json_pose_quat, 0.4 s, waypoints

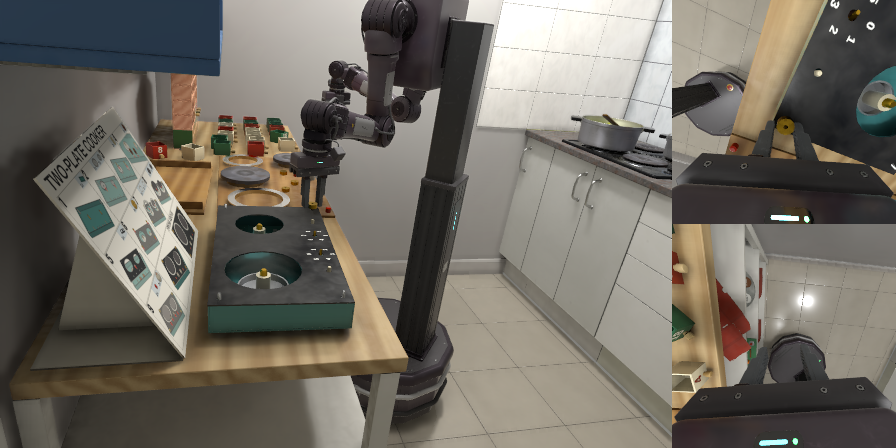R 465 -279 100, 0 0 -100, -62 -78 0, 46. L 64 544 81, 0 1 -100, 52 85 0, 27. Base. Camera -479 1482 496, 41 -82 -40, -87 -48 10
{"right": {"position": [0.465, -0.279, 0.100], "rotation": [0.001, 0.944, -0.329, -0.001], "gripper": 0.046}, "left": {"position": [0.064, 0.544, 0.081], "rotation": [0.003, -0.270, -0.963, -0.002], "gripper": 0.027}, "base": [0.000, 0.000, 0.000]}

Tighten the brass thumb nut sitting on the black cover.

{"right": {"position": [0.466, -0.280, 0.099], "rotation": [0.000, 0.944, -0.329, -0.002]}, "left": {"position": [0.054, 0.556, 0.080], "rotation": [0.002, -0.269, -0.963, 0.003], "gripper": 0.026}}
